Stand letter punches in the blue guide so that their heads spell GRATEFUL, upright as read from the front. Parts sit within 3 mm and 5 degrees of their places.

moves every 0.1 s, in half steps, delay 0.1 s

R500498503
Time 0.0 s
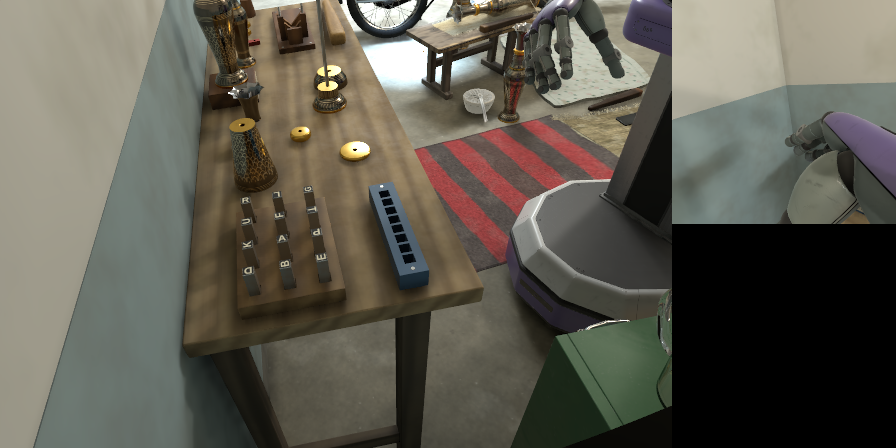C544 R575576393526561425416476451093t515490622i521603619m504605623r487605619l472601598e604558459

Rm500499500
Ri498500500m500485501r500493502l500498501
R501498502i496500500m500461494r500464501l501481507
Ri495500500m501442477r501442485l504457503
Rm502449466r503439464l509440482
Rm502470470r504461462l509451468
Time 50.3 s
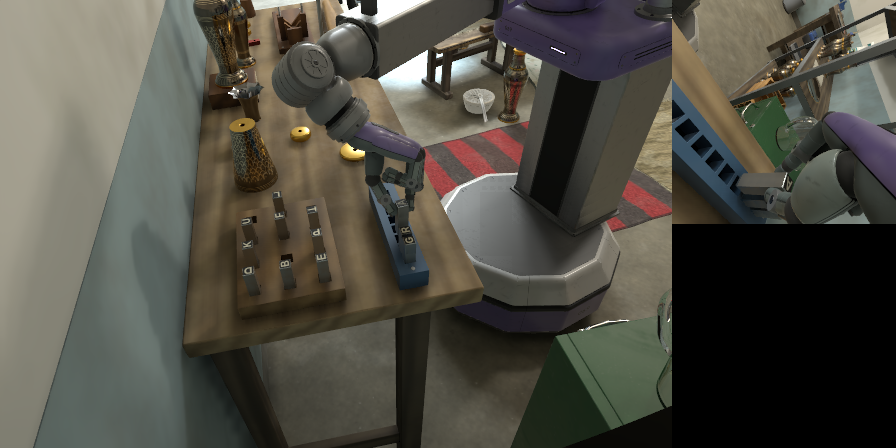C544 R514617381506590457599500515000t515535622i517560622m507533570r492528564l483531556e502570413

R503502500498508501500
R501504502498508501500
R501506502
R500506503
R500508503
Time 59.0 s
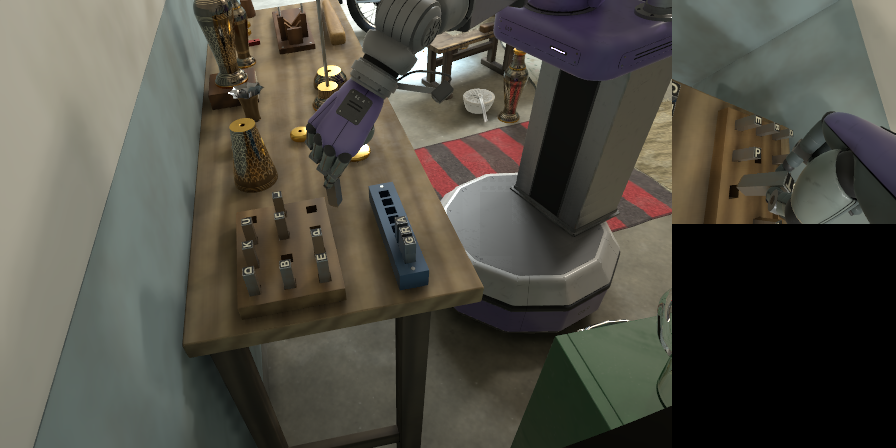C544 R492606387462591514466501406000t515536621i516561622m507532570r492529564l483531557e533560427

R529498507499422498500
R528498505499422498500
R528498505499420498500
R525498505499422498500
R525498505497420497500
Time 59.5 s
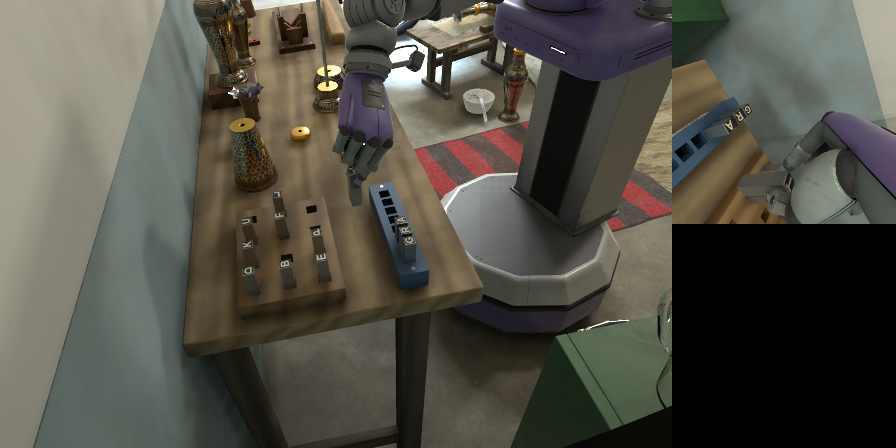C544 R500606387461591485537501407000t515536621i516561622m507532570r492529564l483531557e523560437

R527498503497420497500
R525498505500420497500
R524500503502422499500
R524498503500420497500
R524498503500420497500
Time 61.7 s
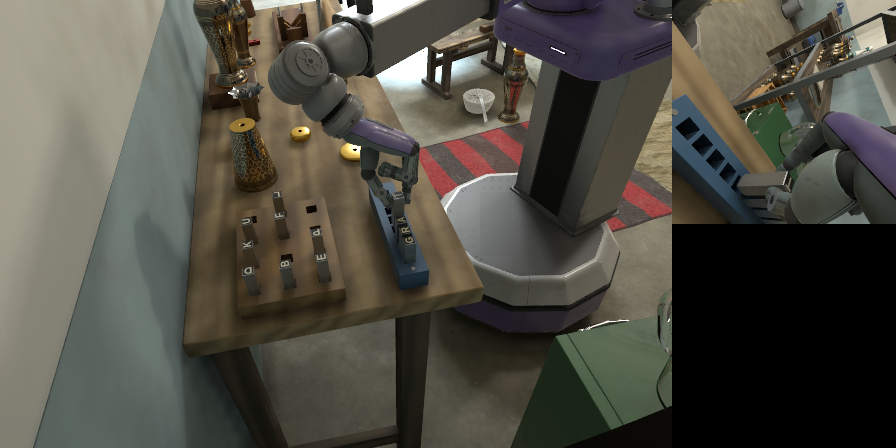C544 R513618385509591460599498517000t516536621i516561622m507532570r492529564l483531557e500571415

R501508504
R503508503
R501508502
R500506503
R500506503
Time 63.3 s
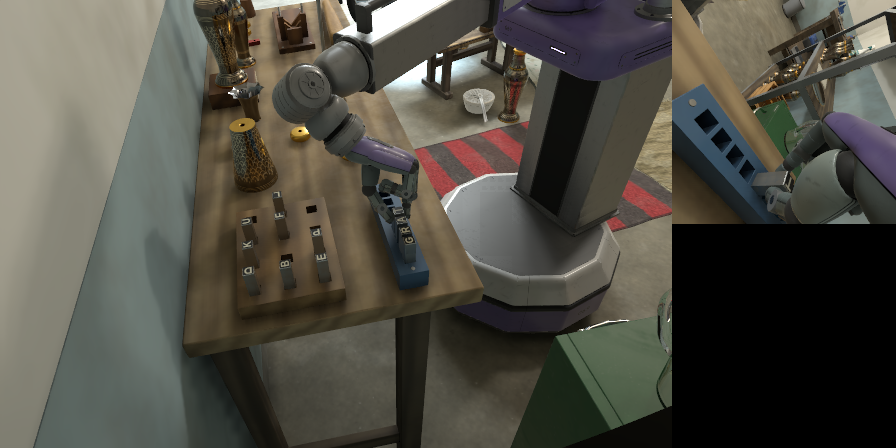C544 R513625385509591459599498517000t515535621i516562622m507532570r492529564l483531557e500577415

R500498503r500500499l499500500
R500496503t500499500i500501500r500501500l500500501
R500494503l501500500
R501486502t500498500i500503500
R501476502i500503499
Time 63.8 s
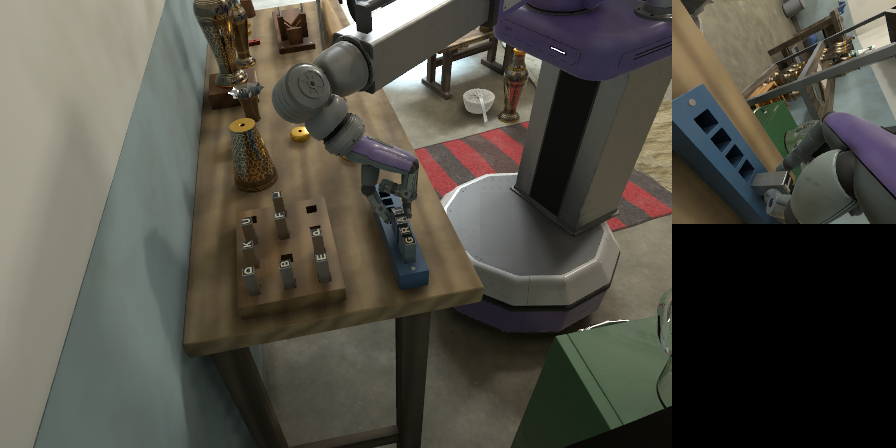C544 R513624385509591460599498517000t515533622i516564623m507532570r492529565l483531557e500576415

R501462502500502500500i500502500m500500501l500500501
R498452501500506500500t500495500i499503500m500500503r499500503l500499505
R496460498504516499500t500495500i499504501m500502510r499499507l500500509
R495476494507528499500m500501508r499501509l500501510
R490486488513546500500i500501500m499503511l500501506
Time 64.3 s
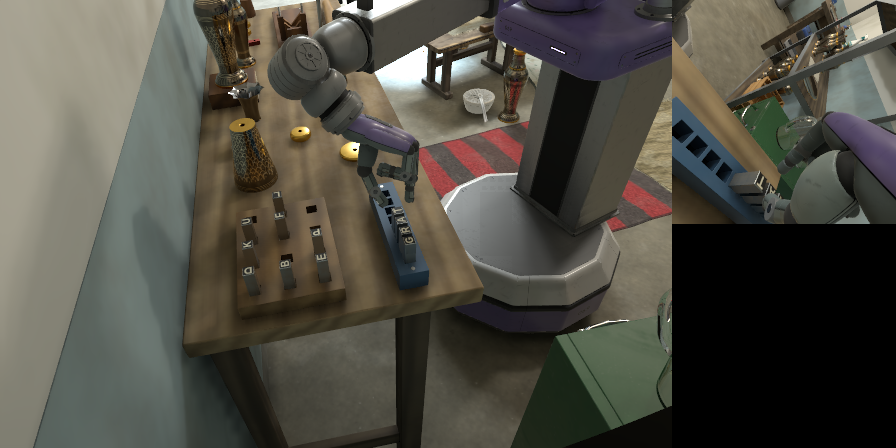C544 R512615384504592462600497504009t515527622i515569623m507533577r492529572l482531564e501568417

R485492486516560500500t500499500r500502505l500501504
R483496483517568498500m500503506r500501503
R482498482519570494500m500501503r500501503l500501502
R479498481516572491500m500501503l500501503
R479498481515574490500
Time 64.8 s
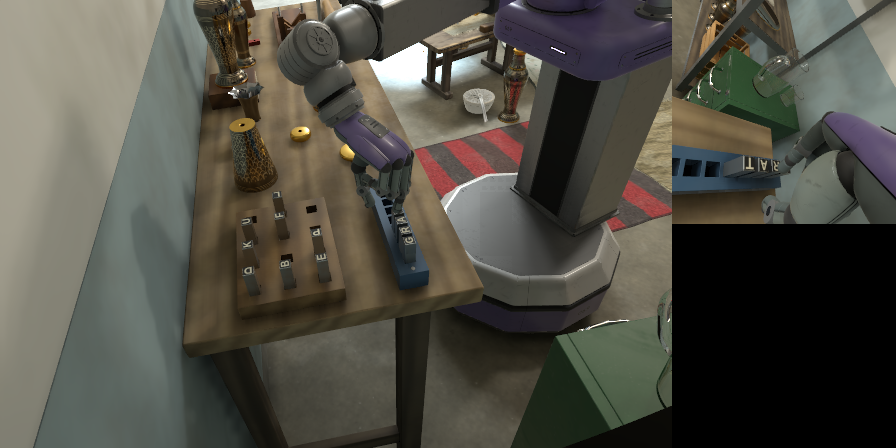C544 R507614380490598481583498445011t515527622i515569623m506536586r491531578l482532568e504566419

R479496481514574488500l500500502
R476496481512572487500
R476498481510572484500l500500501
R477498483507572484500
R476498484506574482500
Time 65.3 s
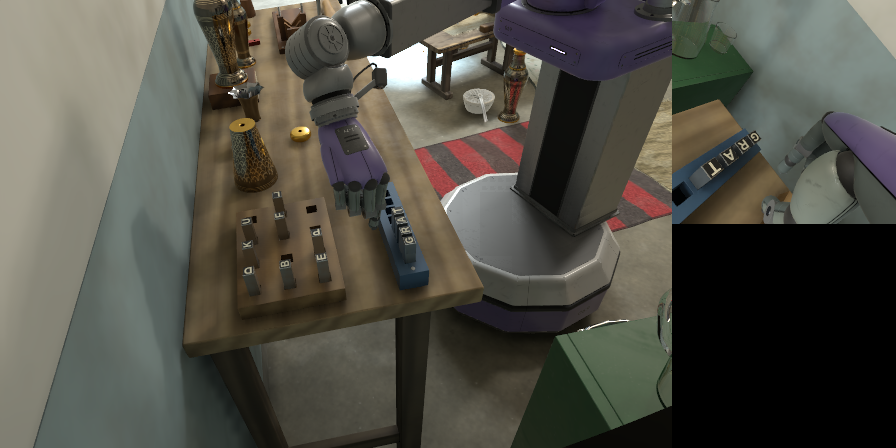C544 R500614375498600498529499404011t515527622i515569623m506536587r491531579l482532570e507565419

R476498484503574482500
R474498485500572482500
R475498487497572481500
R477500488494572481500
R477500488491574484500
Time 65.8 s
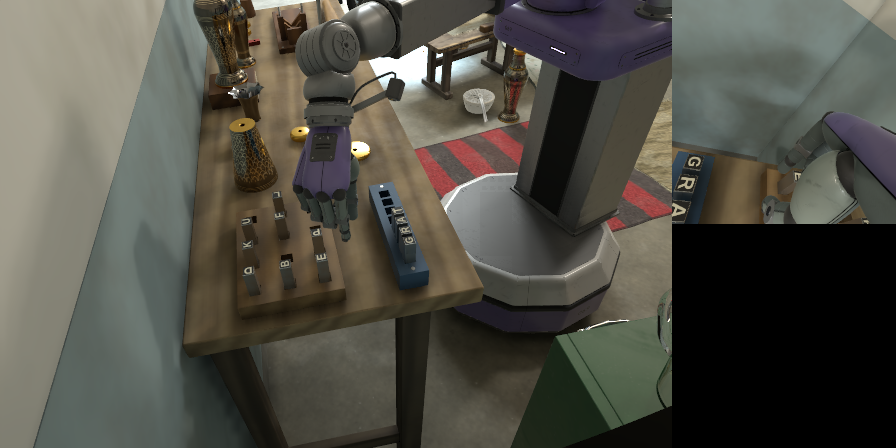C544 R494614370515599493461500408011t515527622i515569623m506536587r491531579l482532570e511566419

R477498488490574485500
R478500490488572486500
R478506490487572488500
R481512490484572490500
R484516490484564493500
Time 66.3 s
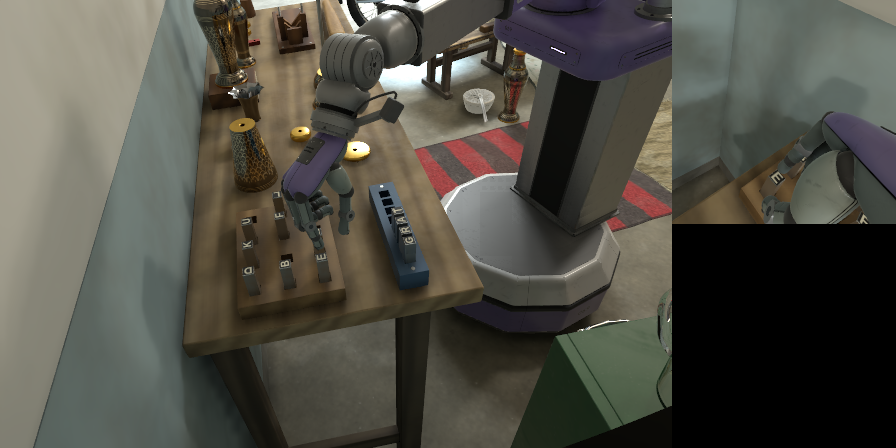C544 R487616366516594470412500453011t515527622i515569623m506536587r491531579l482532570e519570416

R488518492486554496500
R492514497490540498500
R496504498494524500500
R498498501497510500500
hold
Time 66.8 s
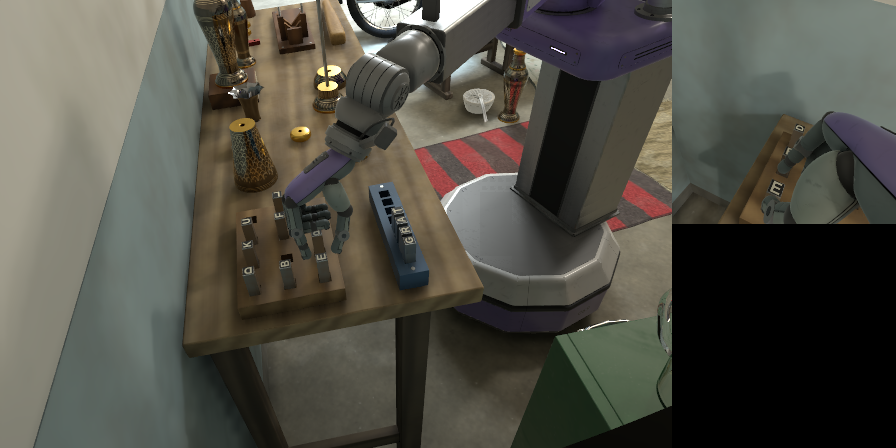C544 R485619364507591458401500483011t515527622i515569623m506536587r491531579l482532570e524574413

hold
R500508500t500503500i499499500
R498518501500502500500t500504500i500498500
R498524501t500504500i500497500
R500524503t500504500i500496500
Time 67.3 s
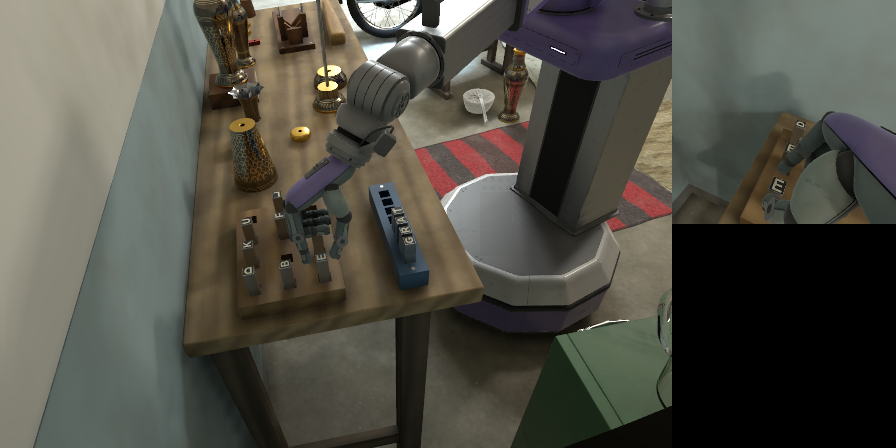C544 R484622363507591458401500484007t515530622i515567623m506536587r491531579l482532570e523577412

R503514503t500504500
Ri501496499
Rt500503500i501495499
Rt500504500i500498500
Rt500500499i499505501
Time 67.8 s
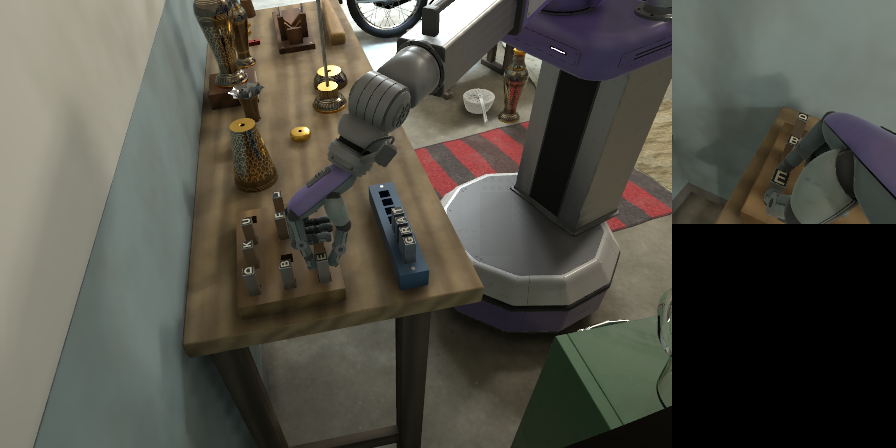C544 R485625364507591458401500484001t515534622i516563622m506536587r491531579l482532570e524579412

Rt501507497i500498499m500499498r500499498l501500499
Rt502513494i502489497m500498496r500499496l501499496
R498496501t502519493i503481495m500498496
R498496501501498502500m500498496r500499496l502499496
Rm500498496r500499496l502500496
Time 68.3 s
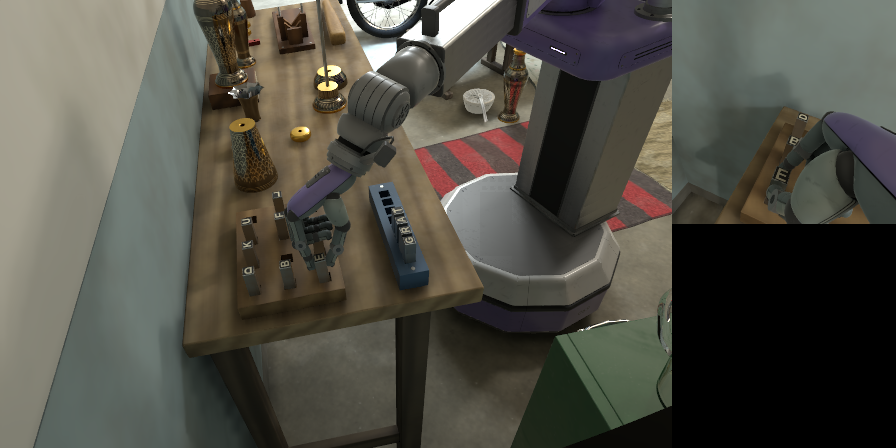C544 R484624363507591459401500483000t516538620i516563622m506534583r492530575l483531566e523579412

Rm501498496r500499496l501500496
Rm501499496r500499496l501499496
Rm500499496r500499496l500499496
R500496503m500499496r500499496l500500496
R500486503m500499496r500499496
R500474503m500499496r500499496
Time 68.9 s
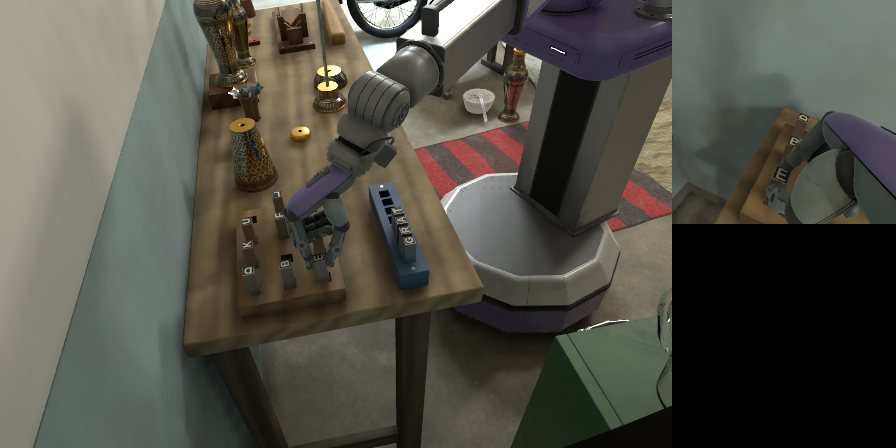C544 R484624363507591459401500483000t516538621i516563622m507532576r492529569l483531559e523578412

R500454503
R503436503m500500497r500500497l500500499
R507432508
R513436515
R529454531i503482495m500501498r500501498
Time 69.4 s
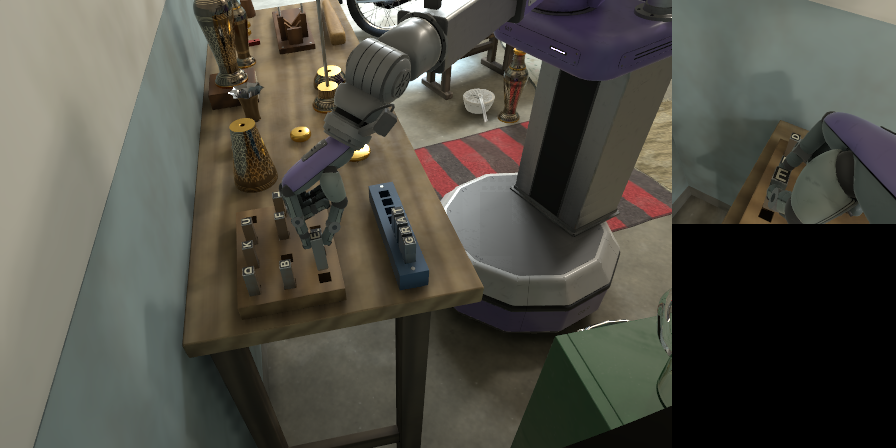C544 R485610364507591459401500483000t515538621i516563622m507532572r492528565l483531557e525566413

R547474549
R564488566
R575496575
R578498578
R574498574
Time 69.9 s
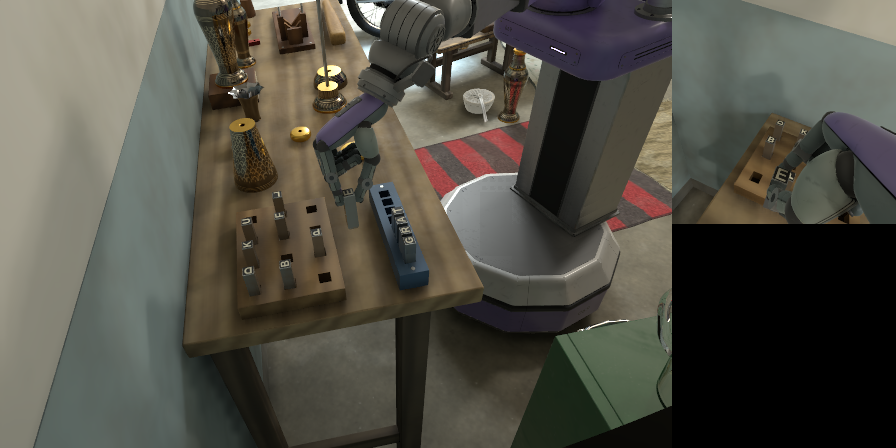C544 R501606380506591459401499483000t515538621i516563622m507533570r492529565l483531557e542563431

R559498560
R542498543
R522498526
R509500511
R503506503
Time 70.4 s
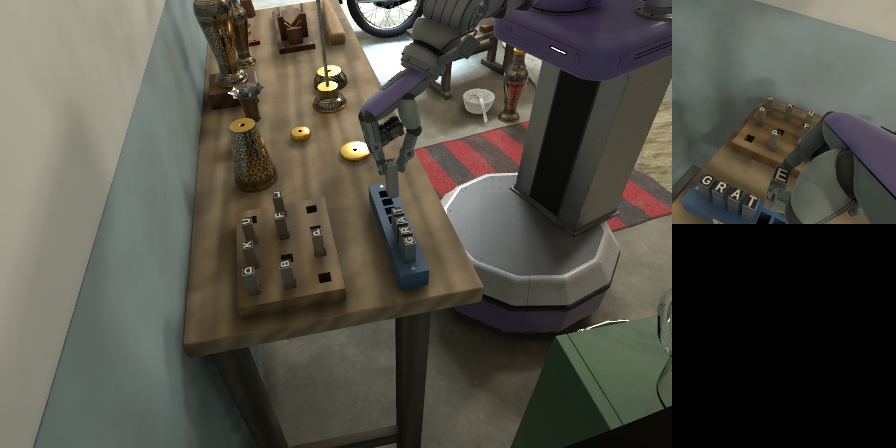C544 R513606392507591459401500483000t515538621i516563622m507533570r492529565l483531557e551564441

R500514503
R500528503
R500542503
R500536503
R500524503
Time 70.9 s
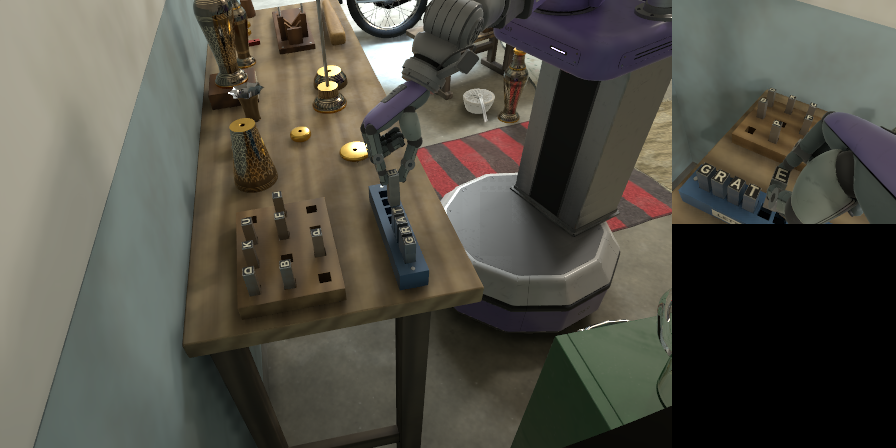C544 R513614392507591459401500483000t515538621i516563622m507533570r492529565l483531557e551570441

R500510503
hold
hold
hold
R501500502500502503500
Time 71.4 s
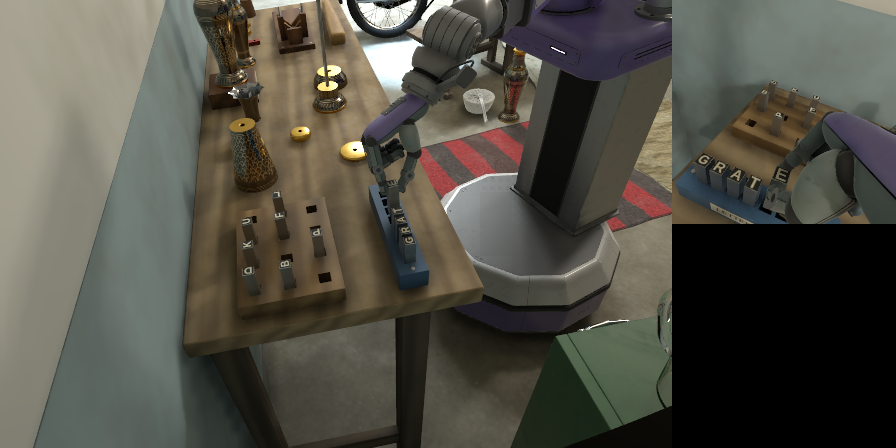C544 R513616392507591459401500483000t515538621i516563622m507533570r492529565l483531557e551572441

R506504500498506507500
R507506499498508510500
R504506499
R501508502
R500508503
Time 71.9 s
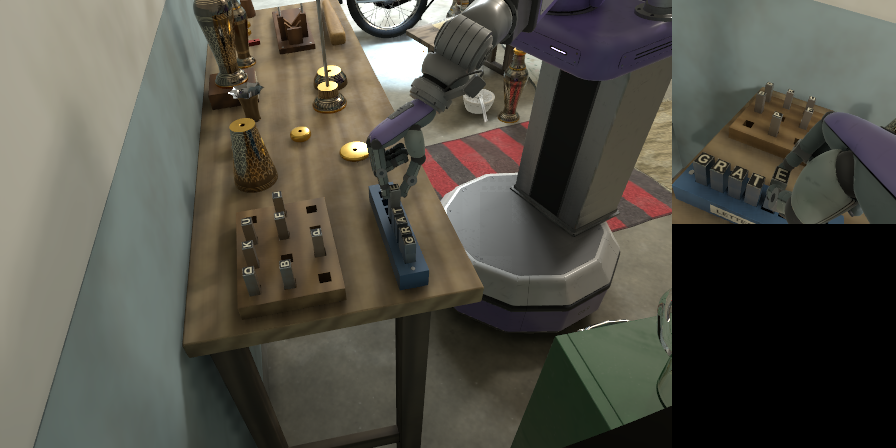C544 R513618391501591458401495487000t515538621i516563622m507533570r492529565l483531557e554575440

R500508503
R500508503
R500508503
R500508503
R500508503
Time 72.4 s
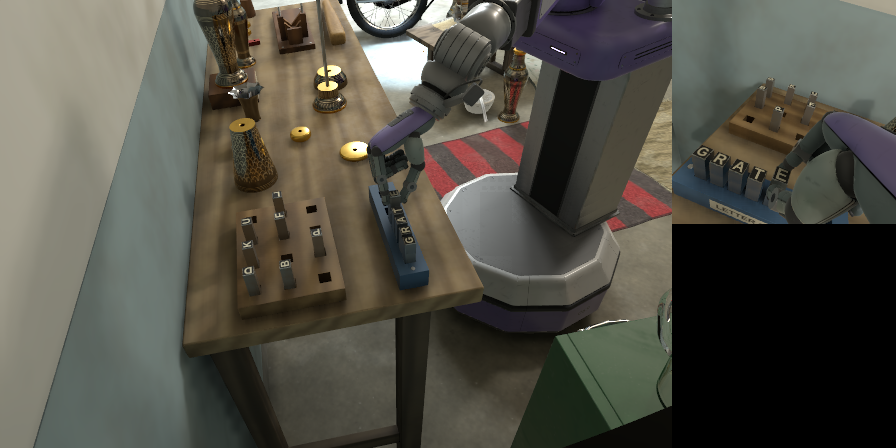C544 R513621391501591458401495487000t515538621i516563622m507533570r492529565l483531557e554577440

R500508503
R500508503
R500508503
R500506503
hold
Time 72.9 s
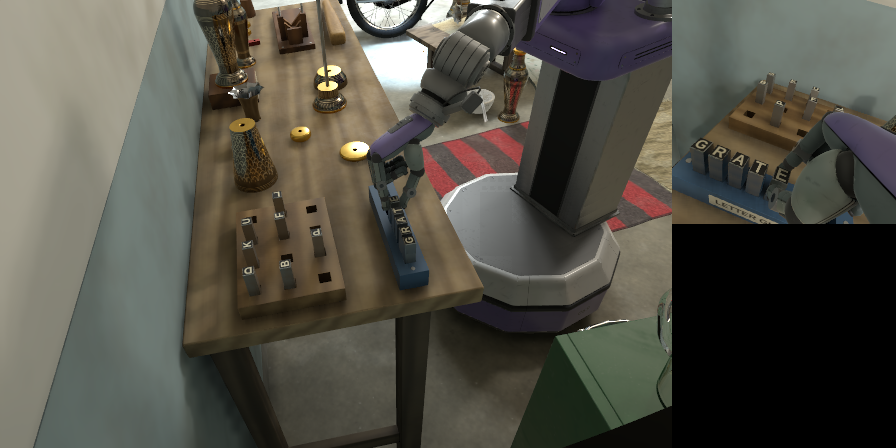C544 R513624391501591458401495487000t515538621i516563622m507533570r492529565l483531557e554580440

hold
hold
R500498500t501509497i501490498
R500500500t500501500i500499500r500500499
R500498503t500499500i500501500r500500501
R498498504r499500500
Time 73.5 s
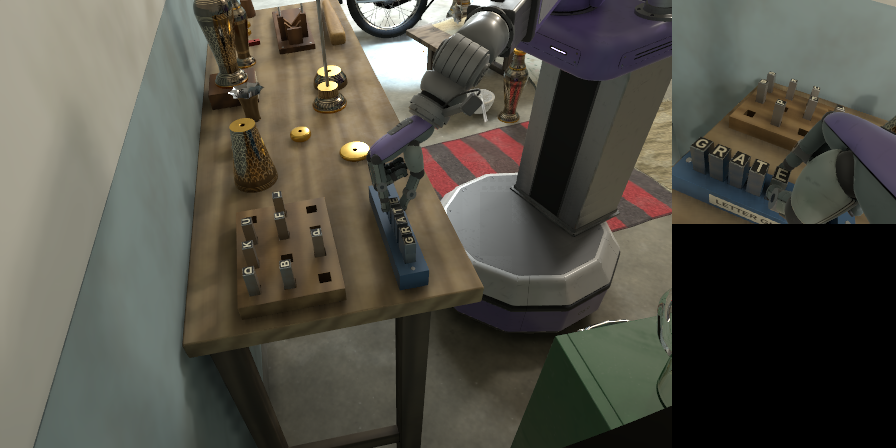C544 R513624391501591458401495487000t515537621i516564623m507533570r492529565l483531557e554580440

R496496501t500499499i500501500r500500499
R496494501i500501500r500500499
R497486503t500497500i500504500
R497474503t500497500i500503500
R496460501i500501500
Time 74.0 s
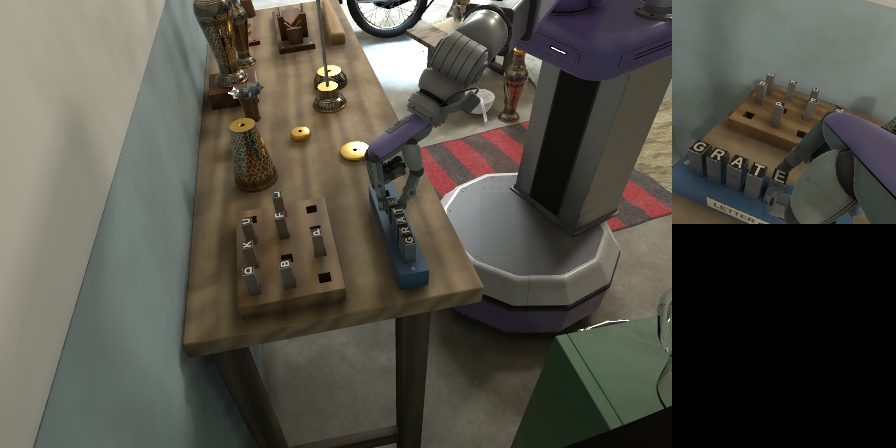C544 R512622391501591458401495487001t515534621i516567623m507533570r492529565l483531557e553577440

R490454501t500499500i500499500
R470464499499500498500t500497501m500500503r500500503l500500502
R448480497500498497500t500495501i499500500m500501510l500500508
R421490494t500495501i499501500m500501507r499502509l500500506
R398496492500498497500m500500507l500501509
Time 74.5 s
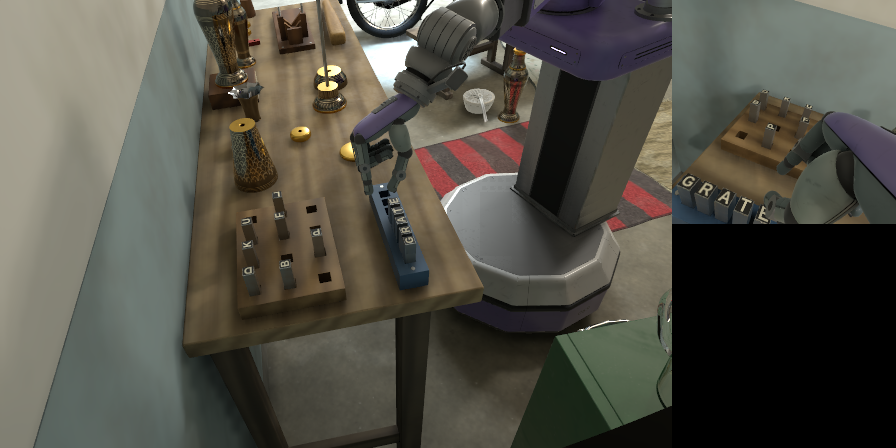C544 R504614391502591458401496486006t515529622i515567623m507533576r492529568l483531561e543571438

R387502491500498497500t500498500i500502500m499503508r499501505
R387508491500498497500r500501503l500501504
R398516492500498497500t500499500r500501503l500501502
R411520495500498497500m500501502l500501502
R438514498l500501502
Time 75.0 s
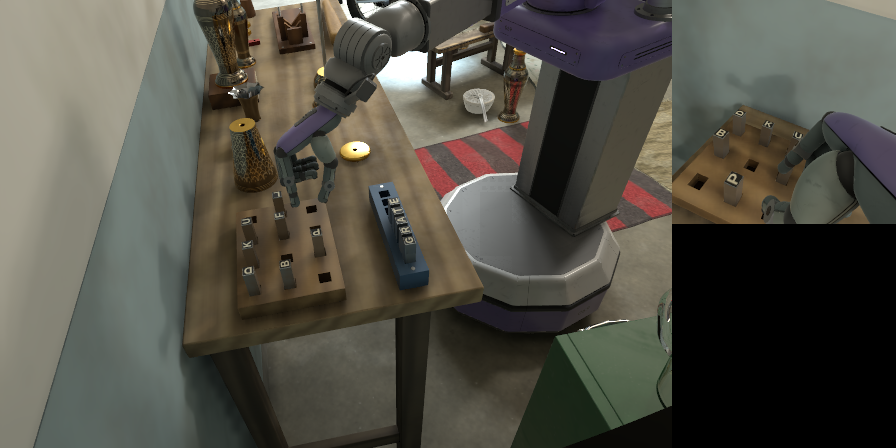C544 R475617387507591459401500484011t515527622i515569623m506536585r491531577l482532568e514573433

R463504500m500500501l500500503
R484498500l500500502
hold
hold
hold
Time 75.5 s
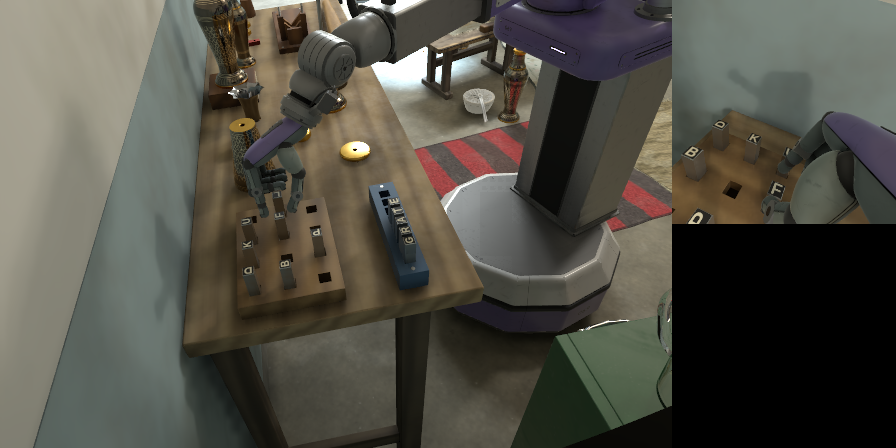C544 R467619387507591459401500484011t515526622i515569623m506536587r491532578l482532570e510574432

R501508504t500502500i500496500
R500518503t500505500i500493499
R500522503
R500522503t500504500i501496499
R500514503t500504500i500499500
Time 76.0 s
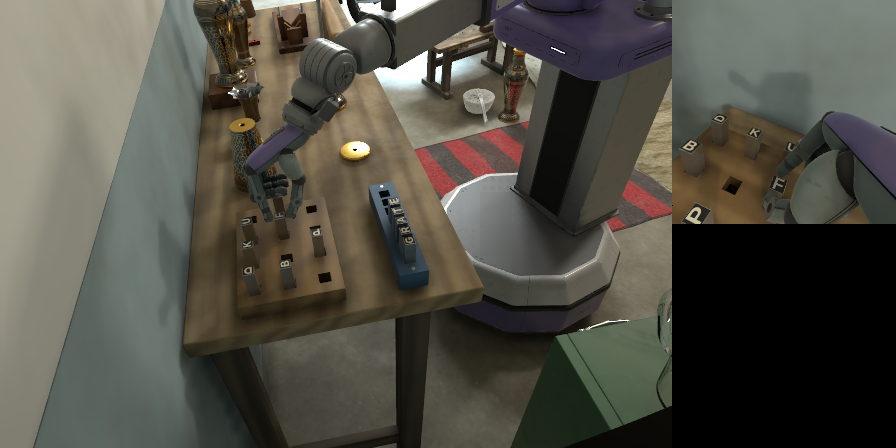C544 R467623387507591459401500484004t515531622i516563622m506536587r491532578l482532570e510578432

Rt500504500i500501500
Rt500504500i500502500
Rt500504500i500499500
Rt500499500i501496499
Ri500499500
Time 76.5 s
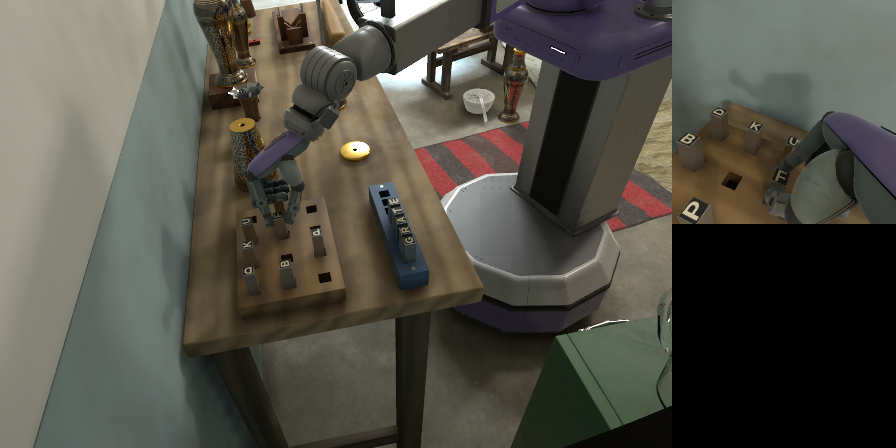C544 R467624387507591459401500484000t515535622i516564622m506536587r491532578l482532570e510579432

Rt501508497i501494499m500500499r500499498
Rt502517494i502488497m500498496r500499496l501500497
Rt502521492i503480494l501499496
R503498503500498500500t502518493m500498496r500499496l502499496
Rm501498496r500499496l502499496
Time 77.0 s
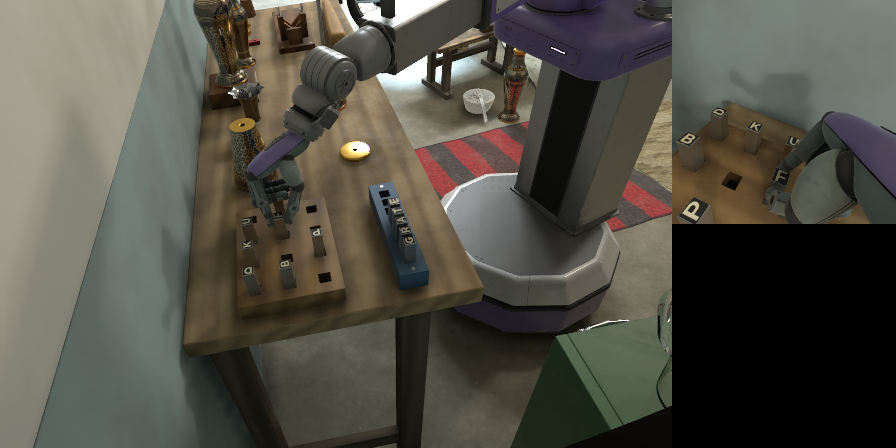C544 R467624387507591459401500484000t515536622i516562622m506534583r491531575l483531567e510579432

Rm501499496r500499496l501500496
Rt502518492m500499496r500499496l501499496
R500496503m500499496r500499496l501499496
R500486503m500499496r500499496
R500472503m500499496r500499496l500500498
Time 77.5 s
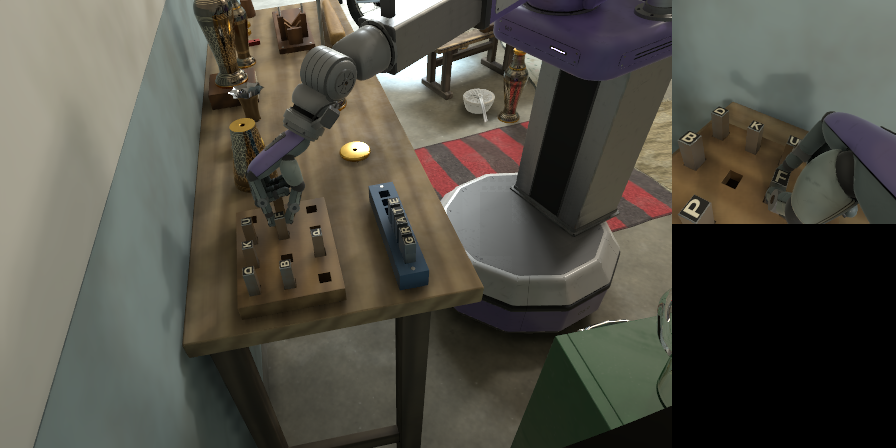C544 R467624387507591460401500483000t515536621i516561622m507532577r492529570l484530560e509578433

R503452503m500499496r500499496
R507436505
R522430507m500500497r500500496l500501499
R542438512
R569456520
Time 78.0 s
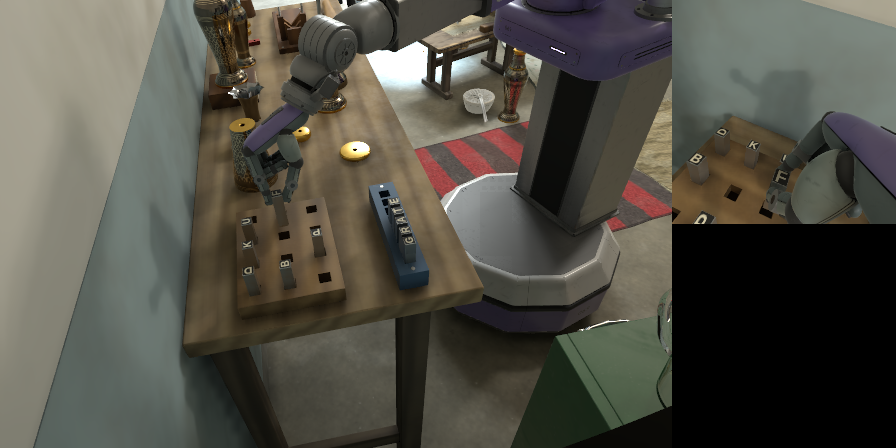C544 R471610388507591460401500483000t515536621i516562622m507532572r492528566l483530557e514565434

R592476524t503518493m500501498r500501497
R607488527
R610496527
R607498527
R597498525
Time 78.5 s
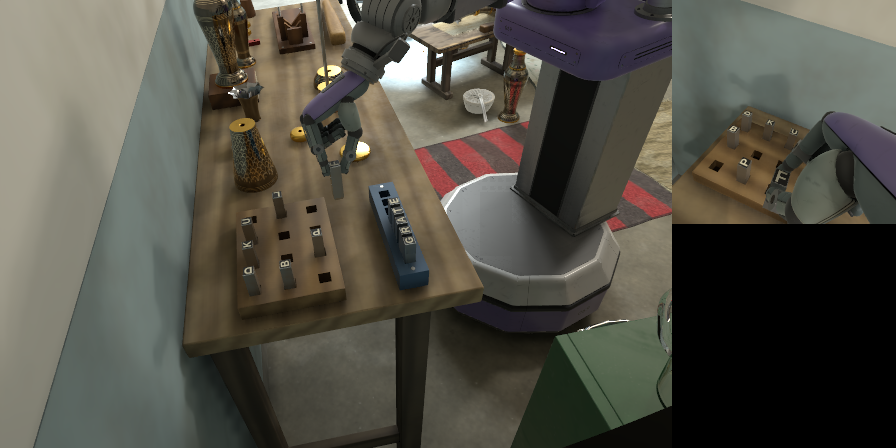C544 R497606394506591459401499483000t515536622i516561622m507533570r492529564l483531557e540563442

R575498520
R550500515
R525504508
R508512503
R501530502
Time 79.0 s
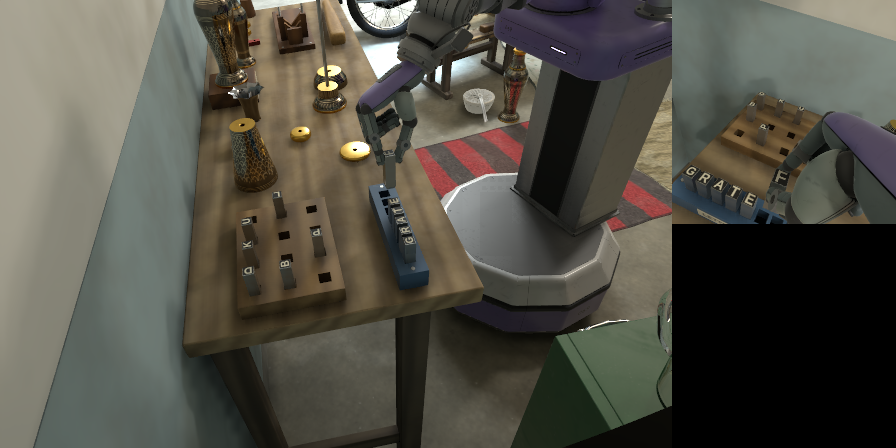C544 R512607397507591459401500483000t515536622i516561622m507533570r492529564l483531557e551565446

R500542503
R498538501
R500526503
R501510502
hold
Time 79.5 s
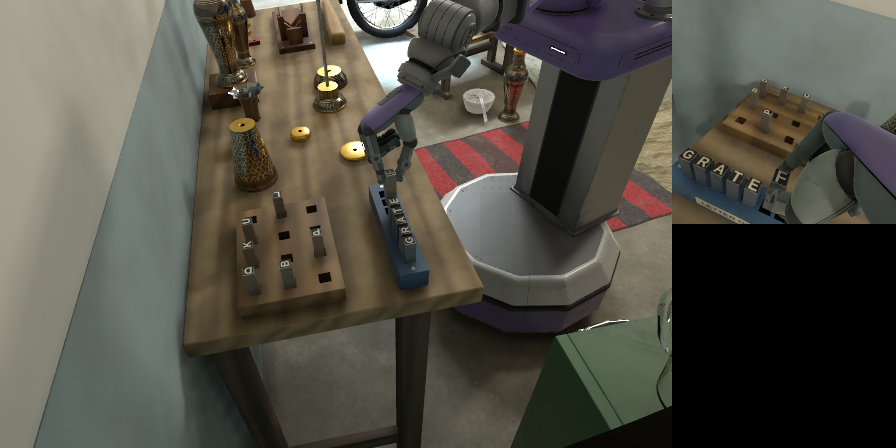C544 R512616397507591459401500483000t515536622i516561622m507533570r492529564l483531557e551572446

R500498503
hold
hold
hold
R501498502
R500500500498502501500
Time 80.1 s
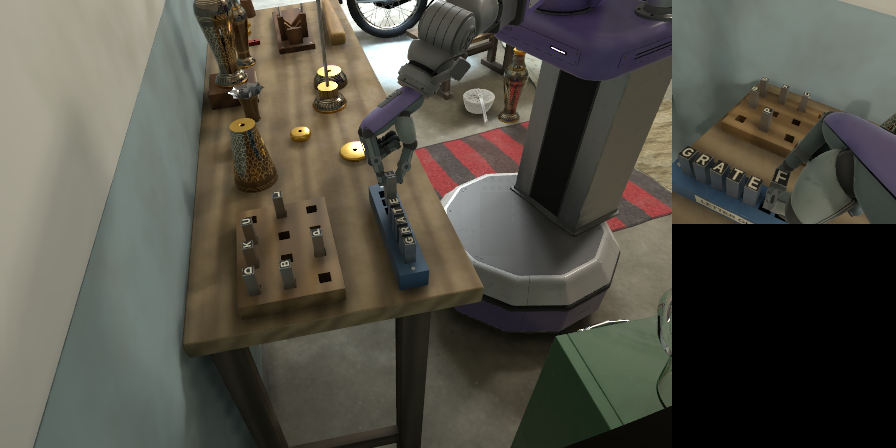C544 R512616397507591459401500483000t515536622i516561622m507533570r492529564l483531557e551572446

R500502500497504503500
R502502499497506503500
R502504499498504504500
R501506502
R500506503
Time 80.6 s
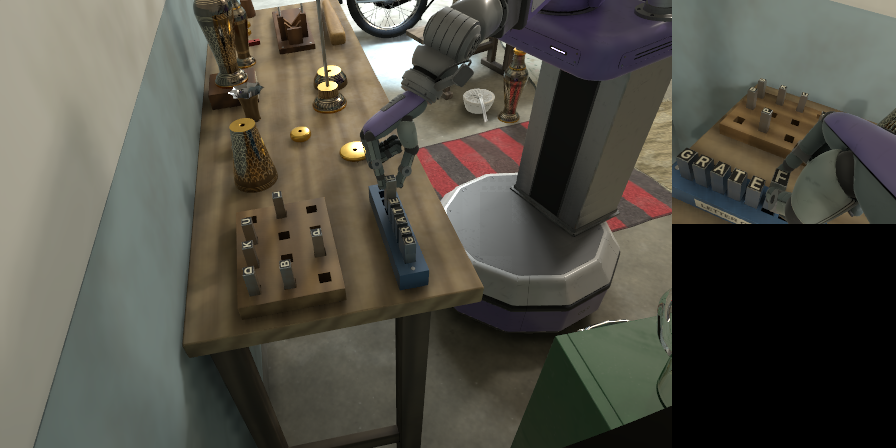C544 R512618397503591458401497486000t515536622i516561622m507533570r492529564l483531557e552574445

R500508503
R500508503
R500508503
R501508502
R501508502
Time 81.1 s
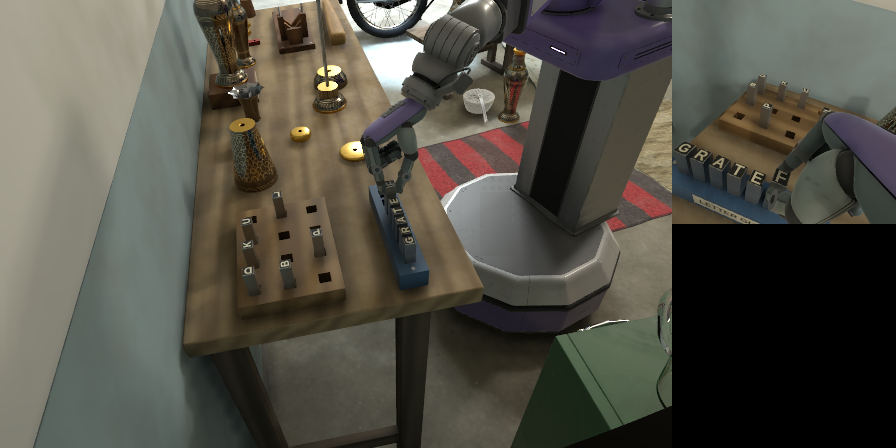C544 R512621397503591458401497486000t515536622i516561622m507533570r492529564l483531557e552576445

R500508503
R500508503
R500508503
R501508502
R500506503
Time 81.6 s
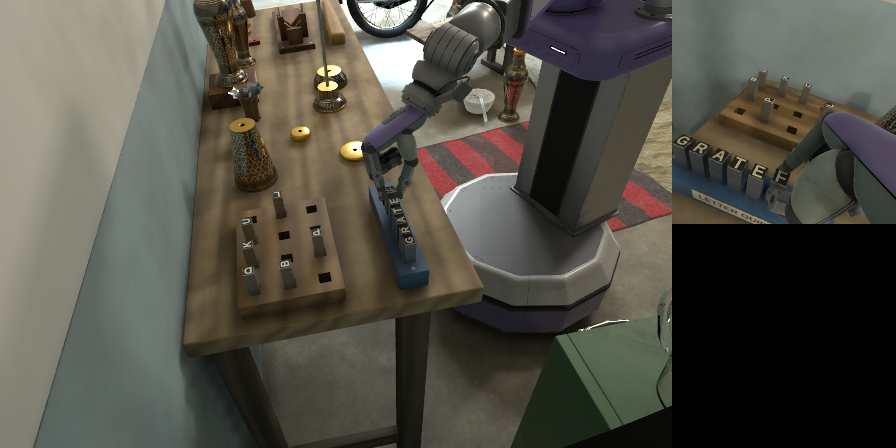C544 R512624397503591458401497486000t515536622i516561622m507533570r492529564l483531557e552579445

R500502503
hold
hold
R500498500t501509497i501490498r500500499l501500500
R500500500t500499500i500499500r500500501l500500501
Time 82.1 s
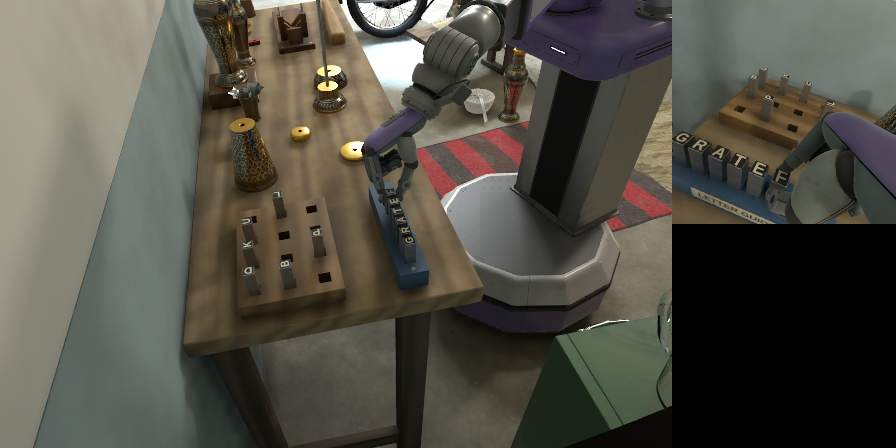C544 R512624396503591458401497486000t515536622i516562622m507533570r492529564l483531557e552579445

R500498503i500501500r499500500l500500501
Rr500500499l500500501
R500496503t500500499i500501500r500500499l500500499
R501494502t500499500i500501500
R501486502t500495500i499505501m500500501r500500501l500500501
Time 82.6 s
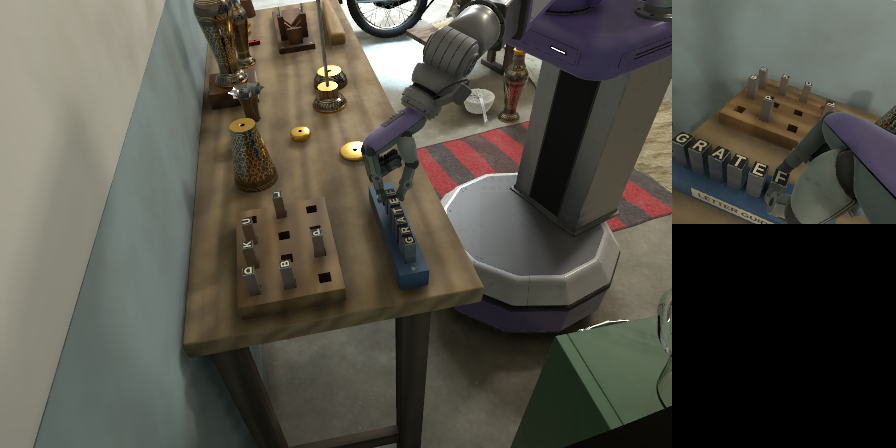C544 R512624396503591458401497486000t515533622i516563622m507533570r492529564l483531556e552579445

R500476503t500492500i499508500m500502505r499501507l500499505
R497460503i499506500m500501510r499501506l500501510
R490452501t500496500i500502500m500502512l500501506
R469462495r500501503l501500506
R447480490499500498500m500501503r500501503l500500505
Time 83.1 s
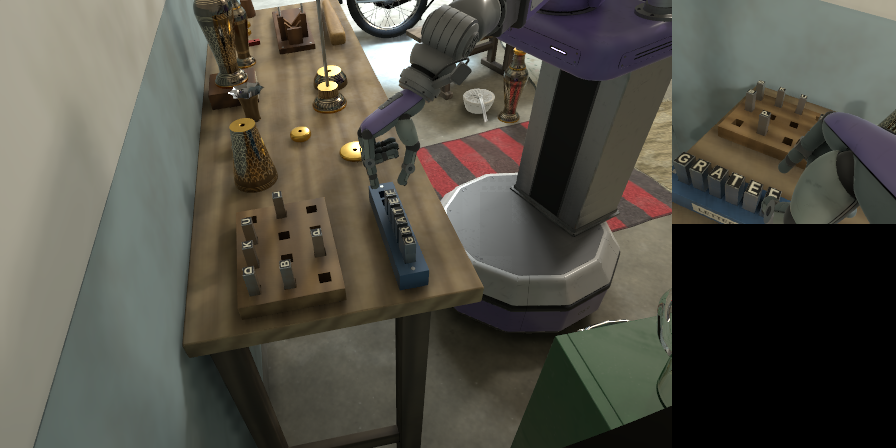C544 R509615396503591458401497486012t515526622i515570623m507535582r492530572l482531564e549572444

R419492485m499501503r500501503
R399496481499498498500m499501503r500501503
R391498480r500501503l501501502
R388498480500498500500m500501502l501501502
R387502478
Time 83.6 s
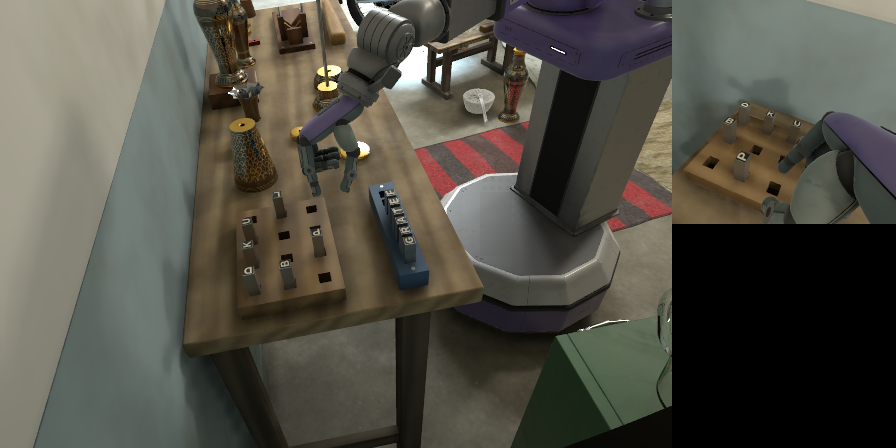C544 R482614390506590458401499484012t515526622i515569623m506536586r492532577l482531569e524570437

R388506480500500500500l500501502
R396516483499500498500
R412522486
R440516491
R465504496500500500500
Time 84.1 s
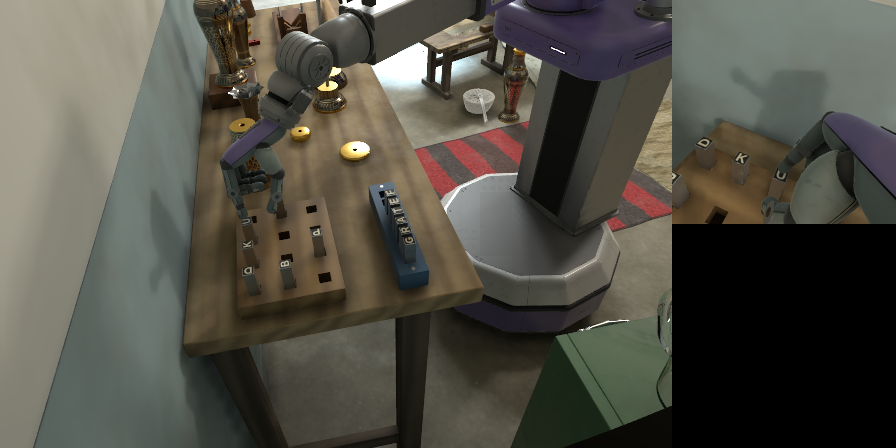C544 R457618385507590458401501484012t515526622i515569623m506536586r492532578l482532570e499574431

R486498499
hold
R501498502
hold
Rt500501500
R500506503t500505500i500496500
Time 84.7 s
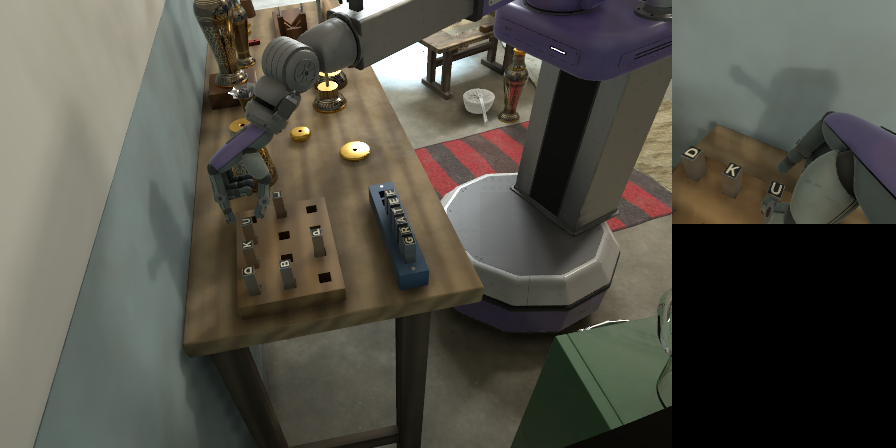C544 R455619385508590458401501484012t515526622i515569623m506536586r492532578l482532570e497574430

R500518503500500503500
R501524502t500504500i500496500
R501524502t500504500i500496499
R500514503t500504500i501495499
Rt500504500i500498500
